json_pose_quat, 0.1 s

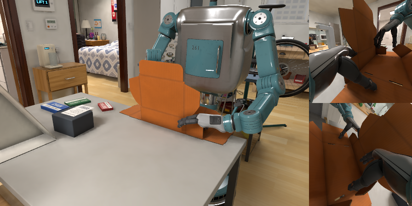R 425 -59 84, -3 4 -100, 74 68 0, 86, tips 15 -2 125, 21 99 126, 4 99 125. L 473 133 32, -25 -73 -64, -73 58 -37, 96, tips 22 11 124, 22 -106 124, 4 -106 126. Base. Camera 1199 476 415, -76 -56 -34, -60 80 1
{"right": {"position": [0.425, -0.059, 0.084], "rotation": [0.023, -0.402, -0.915, -0.010], "gripper": 0.086, "thumb": [0.015, -0.002, 0.125], "index": [0.021, 0.099, 0.126], "middle": [0.004, 0.099, 0.125]}, "left": {"position": [0.473, 0.133, 0.032], "rotation": [0.276, 0.325, -0.844, 0.326], "gripper": 0.096, "thumb": [0.022, 0.011, 0.124], "index": [0.022, -0.106, 0.124], "middle": [0.004, -0.106, 0.126]}, "base": [0.000, 0.000, 0.000]}

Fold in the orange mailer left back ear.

{"right": {"position": [0.412, -0.075, 0.108], "rotation": [0.067, -0.499, -0.864, -0.014], "gripper": 0.087, "thumb": [0.015, -0.003, 0.124]}, "left": {"position": [0.470, 0.132, 0.026], "rotation": [0.273, 0.324, -0.844, 0.330], "thumb": [0.009, 0.014, 0.122], "index": [0.022, -0.105, 0.125]}}
